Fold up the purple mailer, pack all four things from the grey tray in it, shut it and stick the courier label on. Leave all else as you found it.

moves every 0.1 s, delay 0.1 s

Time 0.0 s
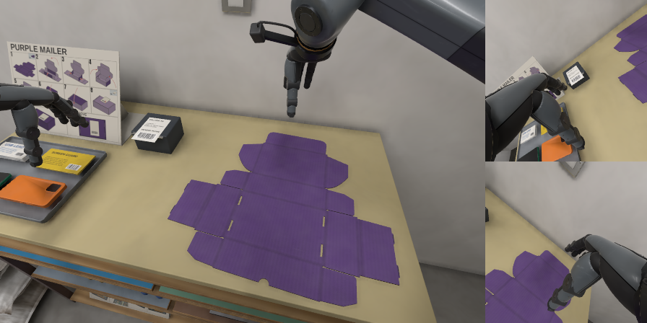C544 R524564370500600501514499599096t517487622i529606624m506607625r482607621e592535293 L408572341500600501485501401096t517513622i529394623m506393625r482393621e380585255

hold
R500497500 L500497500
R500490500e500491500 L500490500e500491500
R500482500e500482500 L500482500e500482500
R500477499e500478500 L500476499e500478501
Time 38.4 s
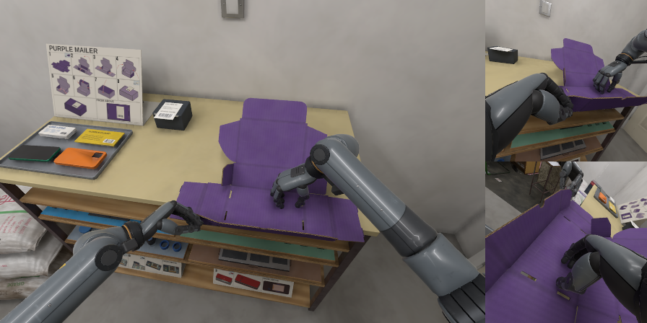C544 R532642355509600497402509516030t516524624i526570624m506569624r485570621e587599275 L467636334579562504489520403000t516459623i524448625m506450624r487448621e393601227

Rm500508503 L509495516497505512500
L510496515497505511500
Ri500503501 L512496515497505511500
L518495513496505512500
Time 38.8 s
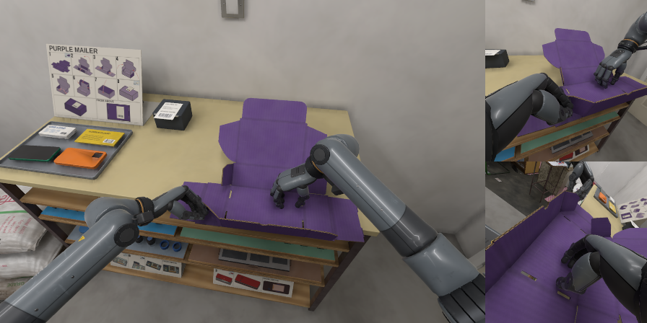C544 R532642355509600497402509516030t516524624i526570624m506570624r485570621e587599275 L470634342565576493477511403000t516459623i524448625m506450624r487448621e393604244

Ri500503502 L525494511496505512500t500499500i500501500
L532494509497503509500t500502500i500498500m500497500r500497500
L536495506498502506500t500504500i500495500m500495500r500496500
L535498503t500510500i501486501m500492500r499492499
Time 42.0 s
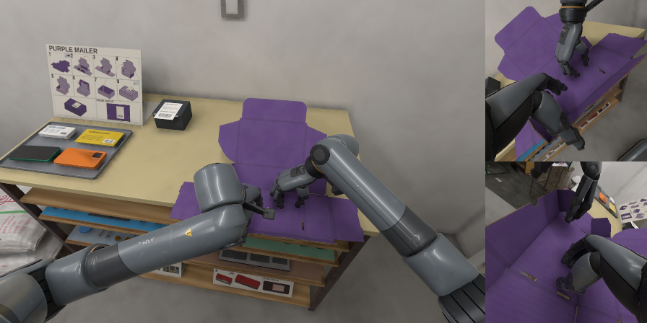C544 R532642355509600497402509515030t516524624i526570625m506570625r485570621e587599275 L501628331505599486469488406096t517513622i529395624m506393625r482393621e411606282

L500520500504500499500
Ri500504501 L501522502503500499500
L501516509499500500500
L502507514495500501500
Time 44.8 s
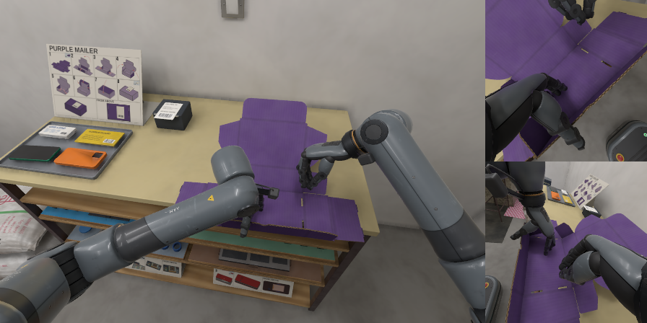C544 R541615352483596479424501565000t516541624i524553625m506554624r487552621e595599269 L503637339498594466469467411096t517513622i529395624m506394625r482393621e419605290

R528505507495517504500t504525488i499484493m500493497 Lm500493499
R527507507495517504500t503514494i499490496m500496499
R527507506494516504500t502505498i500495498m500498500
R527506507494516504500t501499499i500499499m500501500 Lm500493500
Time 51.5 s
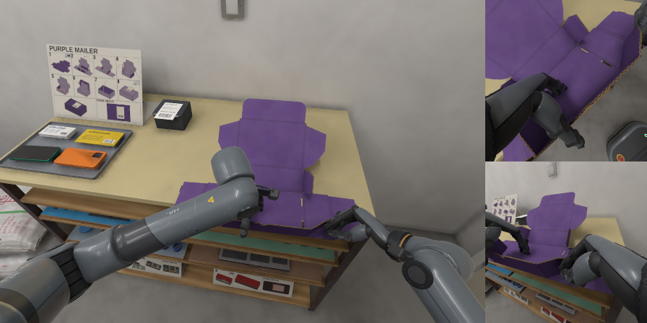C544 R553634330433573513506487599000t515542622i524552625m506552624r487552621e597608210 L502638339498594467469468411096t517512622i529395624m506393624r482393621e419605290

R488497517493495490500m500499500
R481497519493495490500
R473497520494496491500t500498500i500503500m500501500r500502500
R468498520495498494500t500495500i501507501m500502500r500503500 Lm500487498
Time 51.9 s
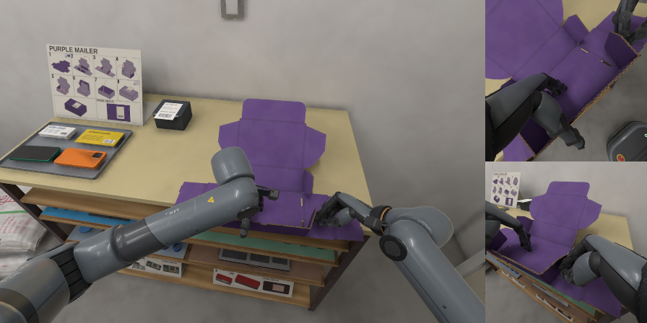C544 R547633336444583501497497600000t515542622i524551625m506552625r487552621e600609224 L502638339498594467469468411096t517513622i529395624m506393624r482393621e419605290

R468500518497499497500t500488500i501513501m500508500r499510500
R470501513t500483501i502517501m500514500r499515500
R476503506t500485501i502518500m500515500r499511500
R482504500t502488501i501509499r499509500
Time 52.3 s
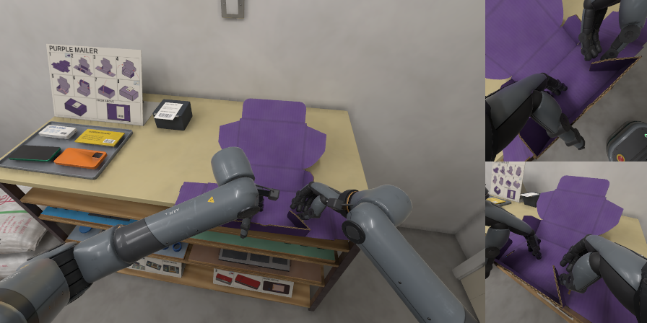C544 R533632342448585497495501600019t515529622i525566626m506563624r486564621e595612237 L503638339498594467469468411096t517513622i529395624m506393624r482393621e419605290

R490503499t502492501i500502499
Rt503495501
hold
Rt502499501i500499500r500501500
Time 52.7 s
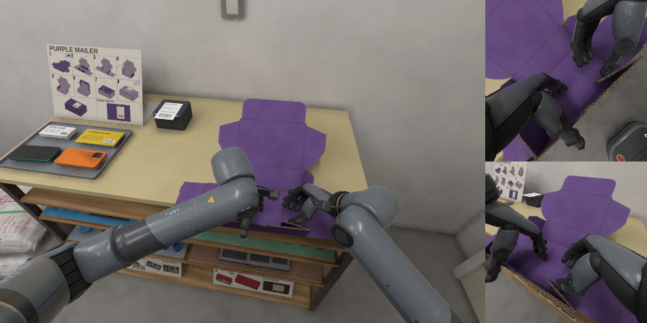C544 R530633341448585497495500600034t517520623i526571625m506570625r485570621e593614238 L503638339498594467469468411096t517513622i529395624m506393624r482393621e419605290

Rt501501501 Lm500487498
R501501502500500500500t501502500
hold
Rt500502500
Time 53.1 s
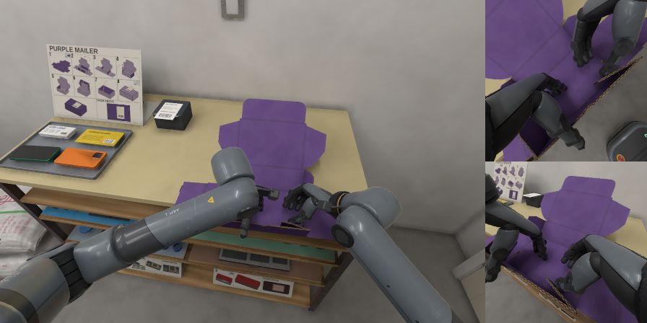C544 R530633341448585497495500600032t518522624i526571625m506570625r485570621e593614238 L503638339498594467469468411096t517513622i529395624m506393624r482393621e419605290

R500502502
Rt499501500
Lt499499499
hold
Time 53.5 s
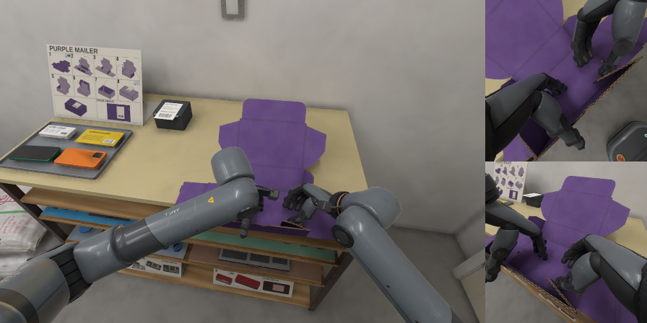C544 R530633341448585497495500600030t518524624i526571625m506570625r485570621e593614238 L503638339498594467469468411096t517513622i529395624m506393624r482393621e419605290

Lm500486498
Rt499499500 Lt500500501
hold
Lt501499501
Lt501498501
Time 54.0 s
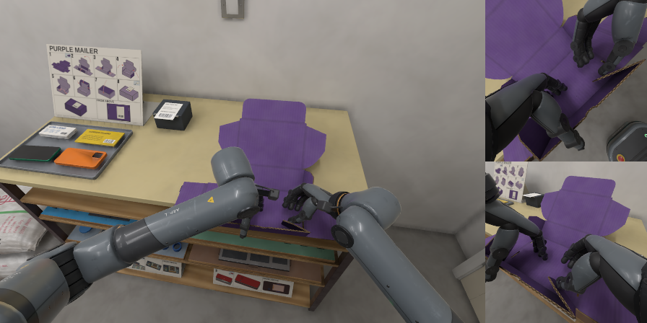C544 R530633341448585498495500600029t517524624i526571625m506570625r485570621e593614238 L503637339498594467469468411096t516515621i529395624m506392625r482393621e419605290

Lt501497501
R502497504t500493500i500504500m500505500r500505500 Lt501497501m500487497
R503489507t500486499i501510500m500511500r499510500
R507481509500499501500t500479499i501515500m500515500r499515500 Lt501496501
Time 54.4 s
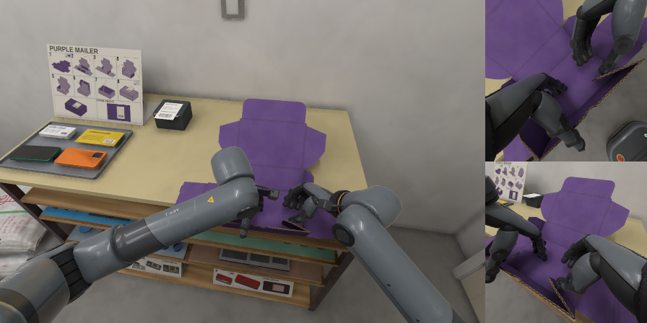C544 R530630342448585497495500600039t516519624i526574625m506575625r485575621e593613240 L503637339498594467469468411096t517514621i529395624m506392625r482393621e419605290

R513475509500499503500t501474498i502517500m500517500r498517500
R523479503501497506500t501472497i502517500m500518500r498517500 Lm500487497
R535492492501493511500t501481498i502517499m500518500r499514499e515492478 Lt500497501
R543500484502491514500t500491500i501514499m500516500r499516500e515493468
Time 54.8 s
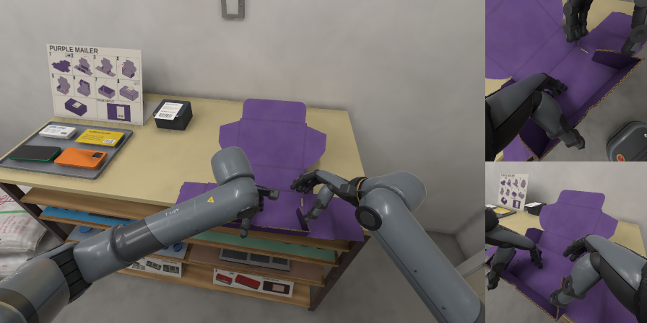C544 R537622343442582496491498600087t517491622i528594625m506594625r483594621e597610240 L503637339498594467469468411096t517513622i529395624m506393625r482393621e419605290

R546503482503491515500t500499501i501509499e512493468 Lt500497501
R544505484505493515500i500505499r499506500 Lt500496501
R541507488509496515500r500501500 Lt501496501
R537510492511500513500 Lt501496501
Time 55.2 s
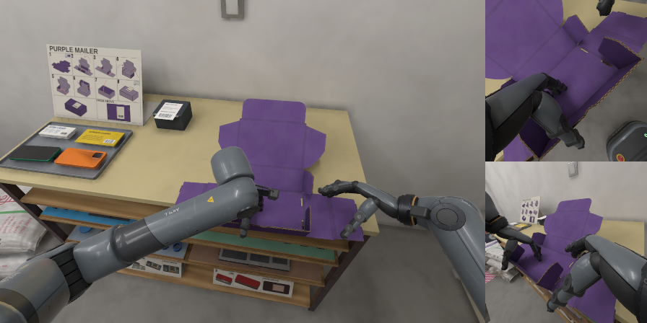C544 R556623334426567494481488597096t517486622i529605624m506607625r482606621e602608227 L502637339498594467469468411096t517512622i529395624m506393625r482393621e419605290

R531512496512503510500 Lt501496501
R526514499514505509500 Lm500488497
R525514500514506508500 Lt501497500
R525514500514506508500
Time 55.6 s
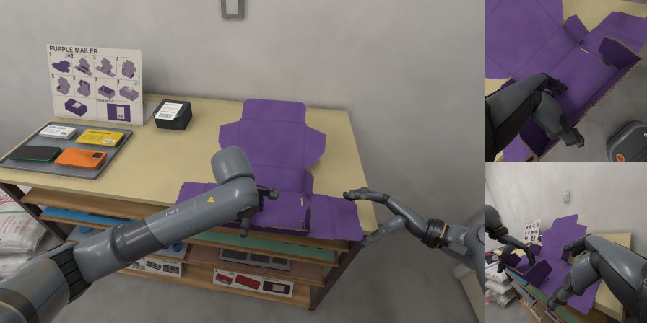C544 R569627333416554511490465593096t517487622i529606623m506607625r482607621e595612219 L503637339498594467469468411096t517510622i529395624m506392625r482393621e419605290

R524515501514505508500 Lm500488497
R521520503513506507500
R515527506511506505500 Lt500499501
R508530510509505504500
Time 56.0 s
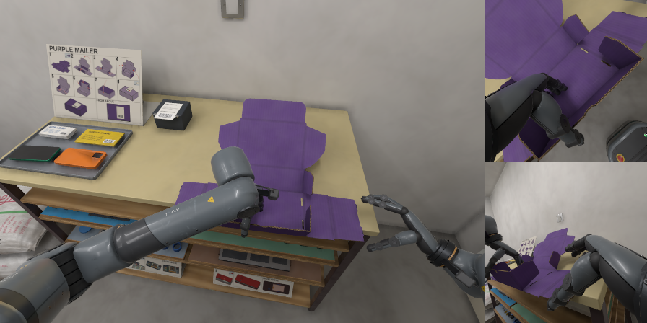C544 R579634333413540529503446584096t517487622i529606623m506607625r482607621e586617220 L502638339498594467469468411096t518509622i529395624m506393624r482393621e419605290

R501525517506504503500
R497517521503503501500 Lm500488498
R495508521
R496498517498501499500 Lt500498500
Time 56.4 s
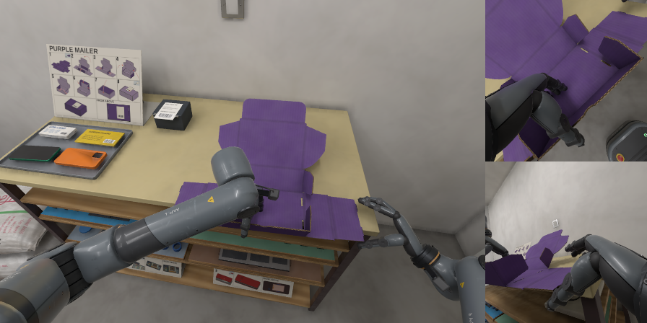C544 R579642341413534536509439579096t517487622i529606623m506607625r482607621e581620230 L503638339498594466469467411096t518510622i529395624m506392624r482393621e419605290

R498487510496501499500
R500479509494500499500
R499477515491499499500 Lt500498501
R498480523489498500500t499501500 L499510501496502501500m500488499
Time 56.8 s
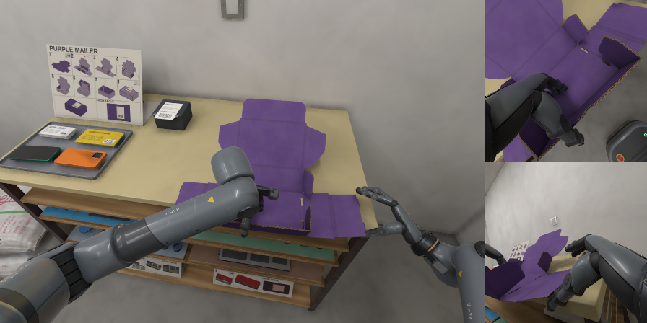C544 R578636344414538534509445583096t517487622i529606623m506607625r482607621e583620230 L503638339498594467469468411096t518509622i529395624m506392624r482393621e419605290

R497487528487496501500 L498510502496506501500
R496493529486494501500 L497510503496509501500t499498500
R496497528486493501500 L496510503495511501500
R496499525487493502500t501502501 L495510502495512501500
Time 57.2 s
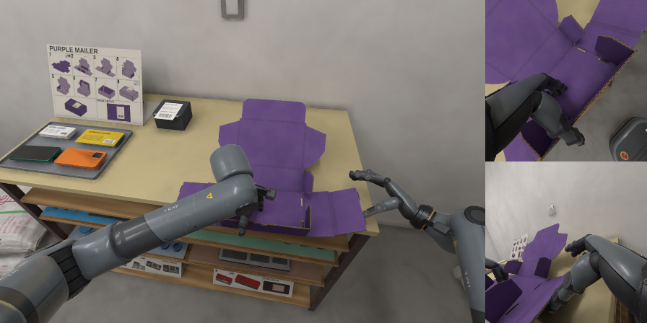C544 R576630355411542519502462592096t516486621i529606623m506607625r482607621e590615238 L502637340494594467461467414096t518508622i529395624m506395625r482393621e419604291

R494500522487494503500 L495510502495512501500t499500500m500486497
R492501519487494503500 L495510502495513501500m500485497
R492502518487494503500t502501500 L494510503495513501500
R492503518486494504500 L495510503495512502500t499499500
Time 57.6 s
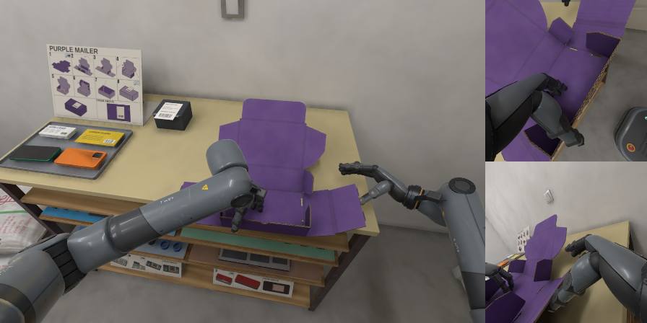C544 R573629362408540502493481598096t516487622i529606623m506607625r482607621e594609252 L499637341487594467447466423096t518509622i529395624m506395625r482393621e417602292

R491503518486494504500 L495510503495512502500m500484496
R489503518487494503500 L495511502496512502500
R485505518488493503500 L495511502496511502500m500483496
R479506515489494503500 L496510501495508502500
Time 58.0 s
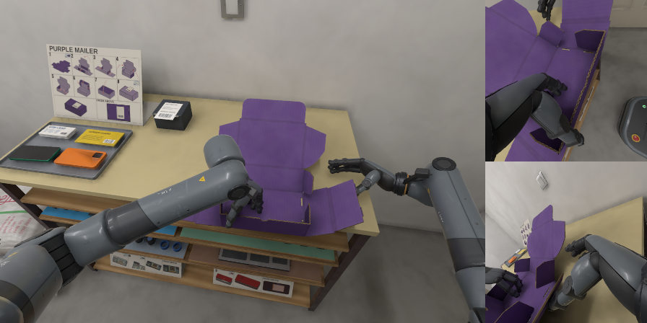C544 R567630369407533483482502598096t517487621i529606623m506607625r482607621e592600270 L497637342480593470433465434096t518509622i529395624m506395625r482393621e416599294

R473508512490495503500 L497510501m500482496
R474506506491496503500
R479500498490497503500t502502501
R482497490489499503500e505509486 Lm500482496
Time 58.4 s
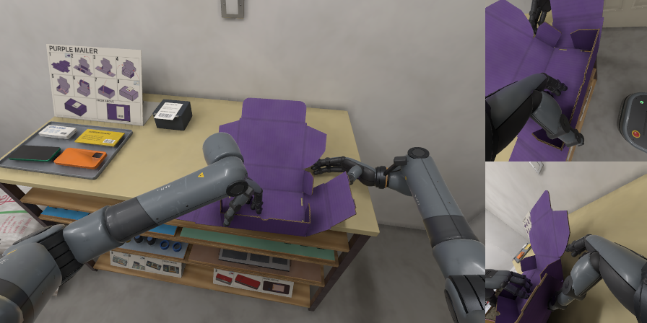C544 R557631370407525472475516596096t517488622i529606623m506607625r482607621e588598276 L497637342479593470431464437096t518509622i529395624m506394625r482393621e416599294

R482495485489499503500t502502501e509512478 Lm500481496
R482494482489499502500t501502501e507513478
R480494483489499502500e505512480 Lm500481495
R477495488489498502500 Lt499499500m500481495
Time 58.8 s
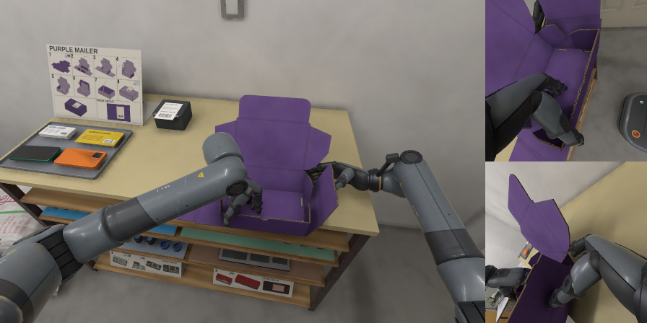C544 R548627362407516467473531591096t518490623i529607623m506607625r482607621e591603267 L497637342479593470432464437096t517509622i529395624m506394625r482393621e415599295

R474497496489498502500i500499500
R472502502493499502500 Lm500481495
R473507503499501502500
R479510501504501500500t500500499 Lt499500500m500480495
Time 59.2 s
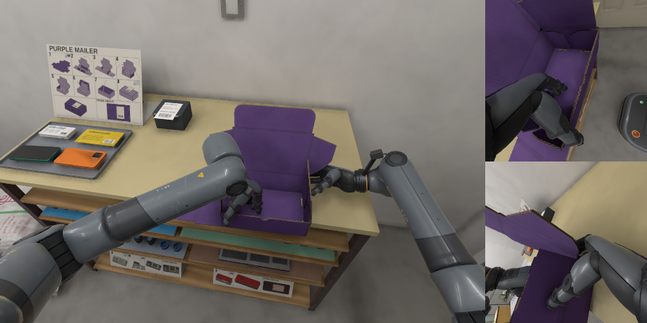C544 R539627361407511465471539588096t518489623i529606623m506607625r482609620e590605266 L497637342479593469432464437096t517508622i529395624m506394624r482393621e415599294

R488511498507500498500t499501500r500497501
R494510498508500498500r500496501
R497509498507500499500t497502501 Lm500479495
R498508499506500499500t495502500r500496501
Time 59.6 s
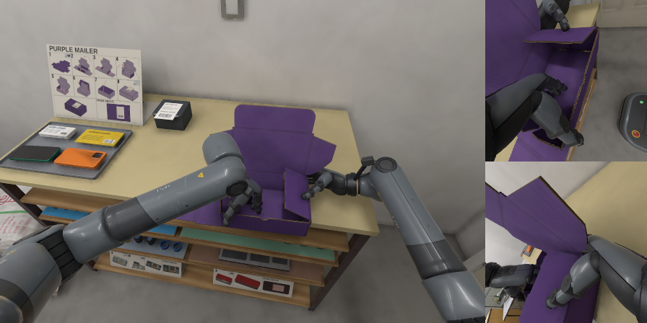C544 R535629360407516466472530591096t521489622i529606623m506608625r482608621e587607265 L497637342479593469432464437096t517509622i529395624m506394624r482393621e415599295

R499508499505500499500t494502500m500499500
R499507499504500499500
Rt493500499
R500506501t493499499 Lt500499500
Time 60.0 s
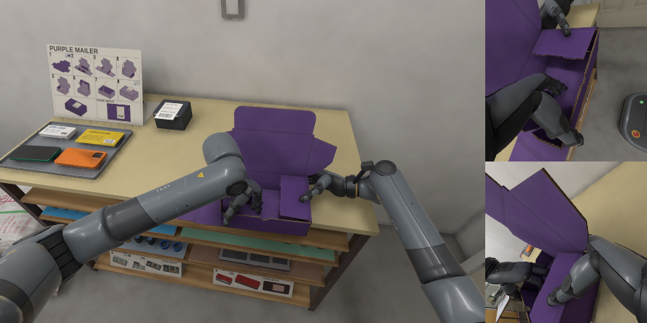C544 R534630360407519468473525593096t520492623i529606623m506607625r482607621e587608263 L497637342479593470431464437096t517509622i529395624m506393625r482393621e415599295

Rt493498499 Lm500479494
Rt493498499
Rt493498498
hold
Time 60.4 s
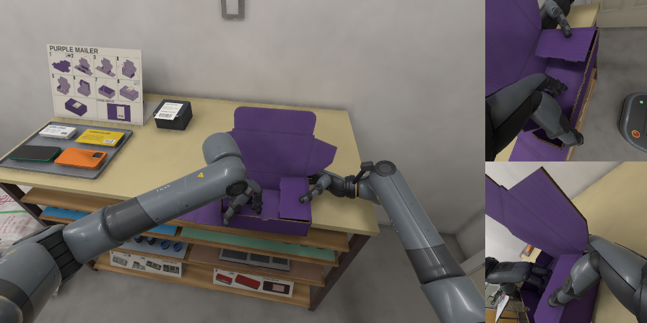C544 R534630360407519468473525593096t518492623i529606623m506607625r482607621e587608263 L497637342479593470431464437096t517508622i529395624m506393625r482393621e416599295

Rt494500499
Rt494502500 Lm500479494
Lt501500500
Rt495502500
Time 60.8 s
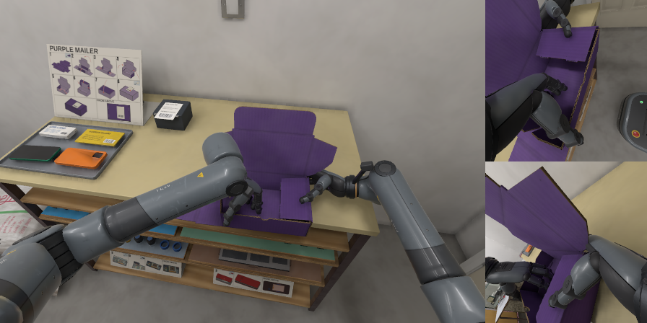C544 R534630360407519468473525593096t517492622i529606623m506607625r482607621e587608263 L497637342479593469431464437096t517508622i529395624m506393624r482393621e416599295

hold
hold
Rt496501500 Lm500478494
Lt499500500
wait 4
Rt497501500
hold
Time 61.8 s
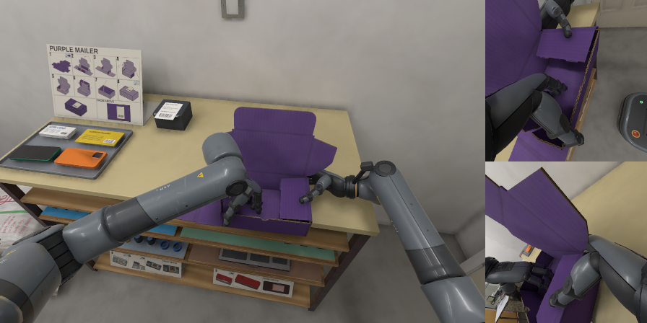C544 R534630360407519468473525593096t517492622i529606623m506607625r482607621e587609263 L497637342479593470431464437096t518508622i529395624m506393625r482393621e416599295

Rr500498501
Lt499500500
hold
L500507500
L499497498
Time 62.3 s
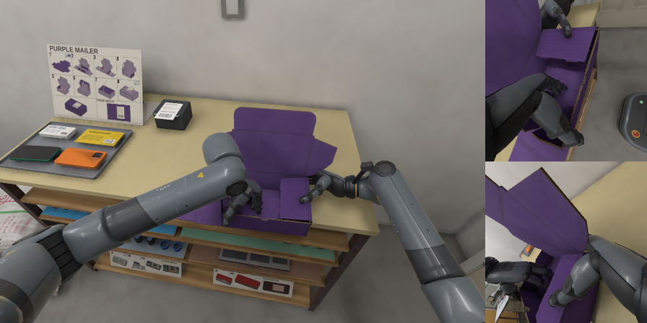C544 R534630360407519468473525593096t517492622i529606623m506607625r482607621e587609263 L497637342479593469432464437096t517508622i529395624m506393625r482393621e415599295

L498485496t499492503i499505501m500501500r500505500e497492506
L496469494t500493502i499511501m500524503r501510500
L489460492500501499500t500495501i499511500m500528503r501511500
L481461491502503496500t501500500i499508499m500516501r501510499
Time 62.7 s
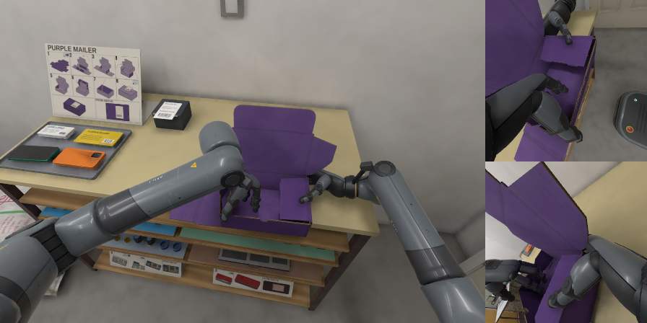C544 R534630359407519467473525593096t518490622i529606623m506607625r482606621e587609262 L495627339478592467432462438086t517502624i528404626m506395624r483401621e414596295

L474472493505504492500t500502500i499507499m500510500r501511500
Rt495503500 L471490497507506488500i500504500m500512501r501510500
Rt494503500 L471504498508508486500i500505500m500505500r500505500
Rr500499500 L471509498509508486500i500503500m500505500r500503500
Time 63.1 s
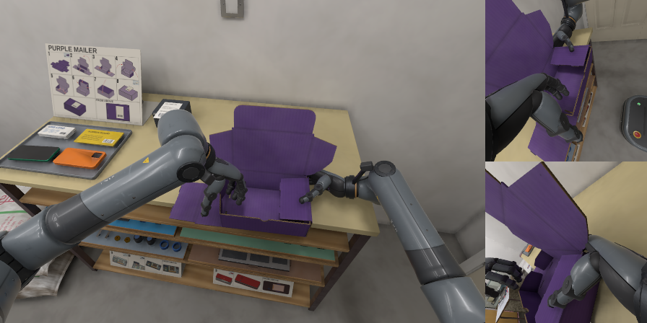C544 R534630359407519467473525593096t518491622i529606623m506607625r482607621e587608262 L484618336490597478422478441076t517504624i527412625m506411625r484413621e402594287

L471510499509508485500t500494501i500503500m500501500
L471510499508508485500t500479501i499509499m500505499
L471510499509507485500t500497500i500501500m500502500e485504453
L471510498509508485500t500497499e490505455
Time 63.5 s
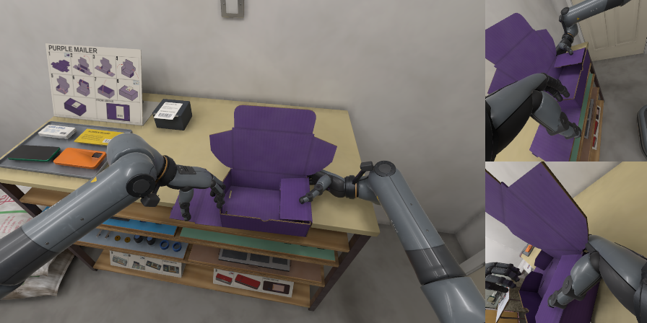C544 R534631359407519467473525593096t518491622i529606623m506607625r482607621e587608262 L472622336510599492414505450059t517493625i527419624m506415624r484415621e389594267

Rt494503500 L471511498509508486500t500504498e495504461
L471511500509508486500t500500499i500498500e500506466
L471510500509508486500t500497500
L471510500509508486500
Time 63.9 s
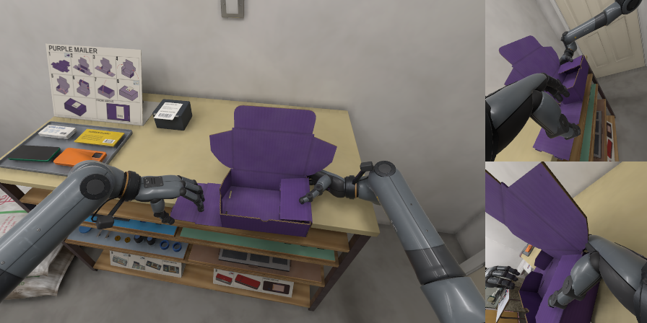C544 R534631359407519467473525593096t518491622i529606623m506607625r482607621e587609262 L458626336535594505413534465063t517494624i527415625m506415625r484415621e388598246

L472512500509508485500
Rt494503500 L472514500508508485500
L473518501507508485500
L475523503506509484500
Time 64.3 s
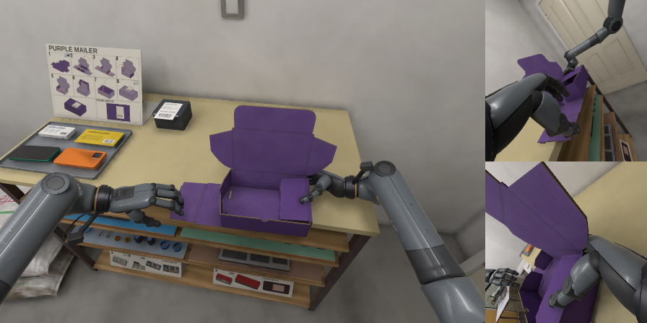C544 R534631359407519467473525593096t518491622i529606623m506607625r482607621e587609262 L447631336553584511419554478060t517492624i527415625m506415625r484415621e391602241

L476529505504509483500
L477532507503509483500
Rt493503500 L480536507502508485500
L485540506501507487500
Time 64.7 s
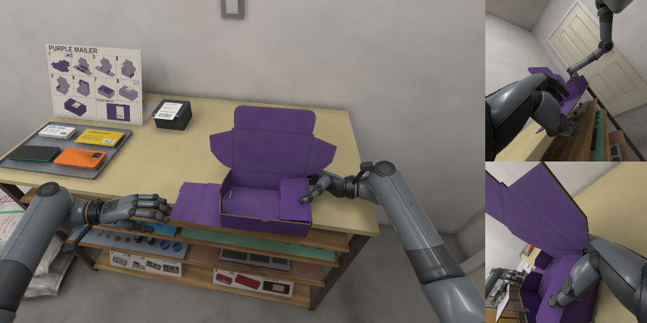C544 R534631359407519468473525593096t518491622i529606623m506607625r482607621e587609262 L437643338575566508434575493060t517492624i527415625m506415625r484415621e399609250

L494540505500505491500
L507534504500503497500
L516524503
L520511502
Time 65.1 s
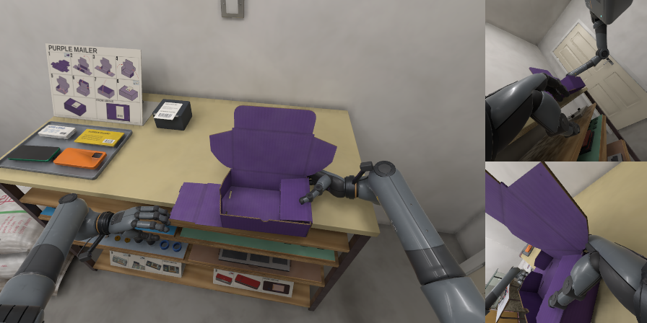C544 R534631359407519468473526593096t517491622i529606623m506607625r482607621e587608262 L437658339583556504444583498060t517492624i527415625m506415625r484415621e406610267

L516497502t500501500r500502500
L508486501t500493500i500504500m500502500
L502477501500500502500t500484499i499509500m500505500r500504500
Rt494503500 L501469502500501504500t501472496i499516499m500509499
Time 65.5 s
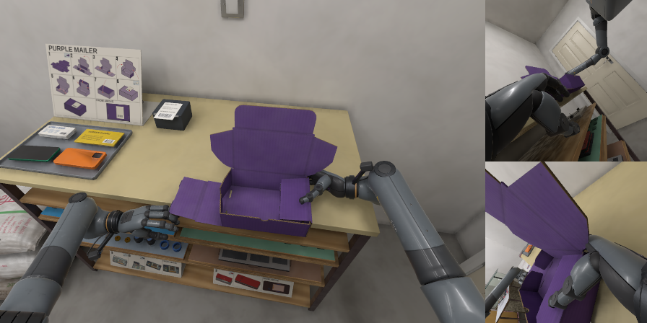C544 R534631359407519468473526593096t517491622i529606623m506607625r482607621e587609262 L443656340582558504442582498056t517489624i527417625m506416625r484417621e408612265

L503463504500502507500t502474494i499516497m500510498r500503500e483493488
L507459507500504510500t500508500i500497500m500501500
L513458512500506512500t499518503m500497501r500501500
L519460521500507512500m500495501
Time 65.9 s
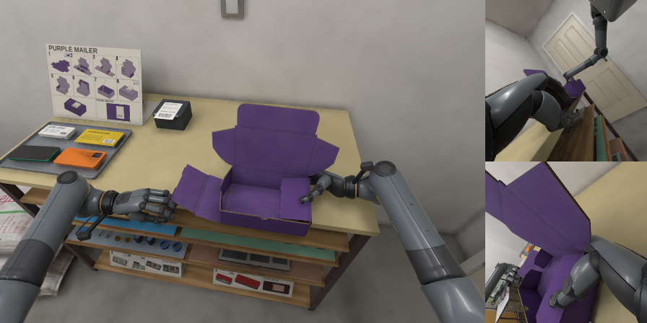C544 R534630359407519468473525593096t517491622i529606623m506608624r482608621e587609262 L446637343572570499430572502037t518478623i526424624m506424624r485421621e400608262

L525464528500507511500m500496501
R500504499501498500500 L533469530501507510500t500504500i500498500m500495501r500499500
Ri500498501 L541478524505505506500t500502500m500494501
Rm500496501 L549491513509502501500m500494501
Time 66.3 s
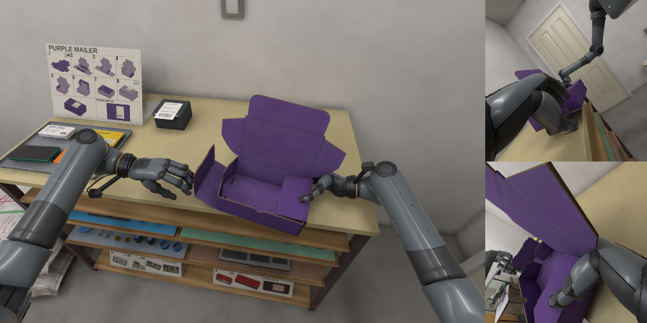C544 R534630359407519469473525593096t518491622i529608622m506609624r482608621e587609262 L459624354561579495422561511048t517486624i526421624m506421625r484420621e403603276

Ri500497501m500496501r500497501 L550501503510501498500m500495500e515510503
Rm500495502 L547505500509500496500e514511499
Ri499495502m500494502r500496501 L543507499507499496500t500499500i501494501m500495500r500498500
Ri499493502m500492502r500495502 L540509498506499497500t501496500i500498501m500498500r500499500
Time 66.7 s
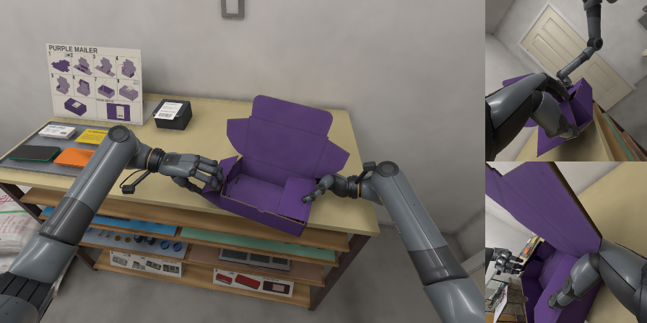C544 R536630360407519469475525593096t518490622i529609622m506610624r482608620e588608262 L475624355563578503423561520062t517498623i526422624m506417625r484420621e407606277

L531509497505499500500t500489500i500506500m500503500r500505500
Rm500494501 L524511496504499503500t499483500i499508499r501507500
Ri499495501 L519512497504499505500t499480500i500506499m500504499
Ri499493502 L517513498504499505500t499478500i500504499m500503499
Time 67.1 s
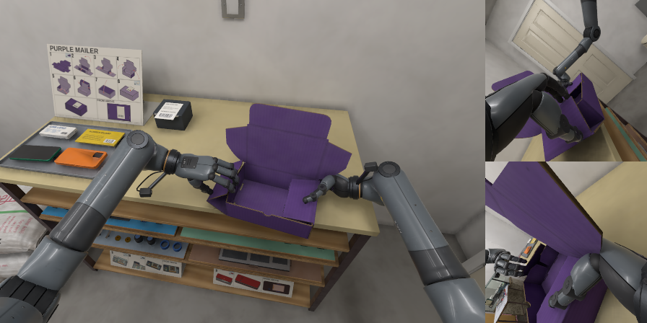C544 R537630360407519470475525594096t517491622i529605623m506608624r482608621e588608262 L484625355555582512418552522066t518504623i526425625m506419625r485424621e409608277

Ri499491503r500496501 L518513498504499504500t500477500i500504499
Ri499490503 L517514498504499504500t500476500
R492504499i499490503m500495501 L516515498504499504500t500474500i500504500m500501500
R492504499t495503501i499492502 L514516498504499503500t500473500m500501500
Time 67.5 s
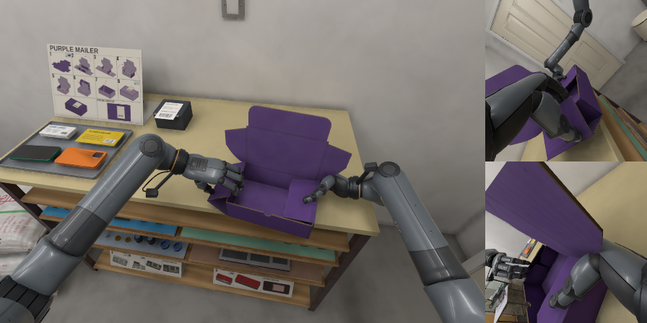C544 R537631360407519470475525594096t517491622i529602625m506606625r482607621e588609262 L486627355539589522409534521064t517504623i526428624m506421624r485426621e406606276

Ri499492502m500496501 L513517498505499503500
L512518498505500503500t500479500i500499500m500499500
R491503499i499492502m500497501 L512518498504500503500t501481500i500496500
L511517499503499502500
